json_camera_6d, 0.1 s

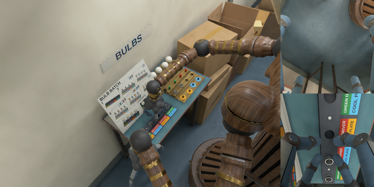R 104 137 1359, 10 61 78, 8 78 -62, 45, tips 0 -32 179, 32 0 178, 0 32 179, -32 0 178. L 34 344 949, 12 61 78, 66 -63 40, 195, tips 0 110 179, 110 0 179, 0 -110 179, -110 0 179. Base. Camera 1219, -11 -61 -78
{"right": {"position": [0.104, 0.137, 1.359], "rotation": [0.992, -0.126, -0.032, 0.079, 0.780, -0.621], "gripper": 0.045, "thumb": [0.000, -0.032, 0.179], "index": [0.032, 0.000, 0.178], "middle": [0.000, 0.032, 0.179], "ring": [-0.032, 0.000, 0.178]}, "left": {"position": [0.034, 0.344, 0.949], "rotation": [-0.740, -0.471, 0.480, 0.662, -0.635, 0.398], "gripper": 0.195, "thumb": [0.000, 0.110, 0.179], "index": [0.110, 0.000, 0.179], "middle": [0.000, -0.110, 0.179], "ring": [-0.110, 0.000, 0.179]}, "base": [0.000, 0.000, 0.000]}

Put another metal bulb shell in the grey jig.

{"right": {"position": [0.138, 0.100, 1.381], "rotation": [0.991, -0.131, -0.039, 0.078, 0.779, -0.622], "gripper": 0.045, "thumb": [0.000, -0.033, 0.179], "index": [0.033, 0.000, 0.179], "middle": [0.000, 0.032, 0.179], "ring": [-0.032, 0.000, 0.178]}, "left": {"position": [0.034, 0.344, 0.950], "rotation": [-0.740, -0.471, 0.480, 0.662, -0.634, 0.400], "gripper": 0.195, "thumb": [0.000, 0.110, 0.179], "index": [0.110, 0.000, 0.179], "middle": [0.000, -0.110, 0.179], "ring": [-0.110, 0.000, 0.179]}, "base": [0.000, 0.000, 0.000]}
